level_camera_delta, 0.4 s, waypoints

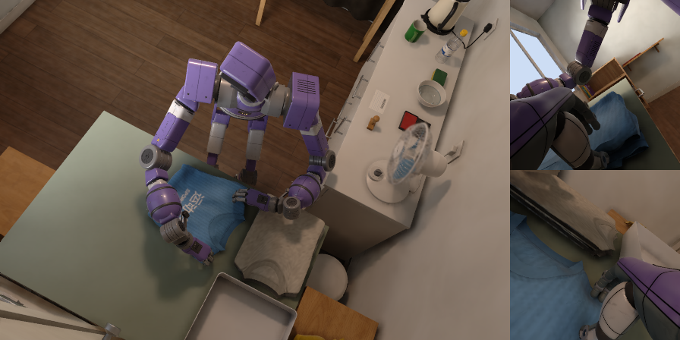R 55 1609 338, 1 100 0, 90 -1 -43, 45, tips 15 17 124, 21 76 126, 4 77 125, -13 78 122. L 208 1589 564, -54 83 15, 80 56 -22, 35, tips 15 -22 124, 21 -72 125, 4 -72 125, -13 -73 122. Base. Camera 2426, 15 91 40, 99 -16 0

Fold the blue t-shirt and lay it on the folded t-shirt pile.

R499505500500500499500t498500500i500500500m500500500r500500500 L497504500493500477499t499500500i500499500m500500500r500499500 B500500500
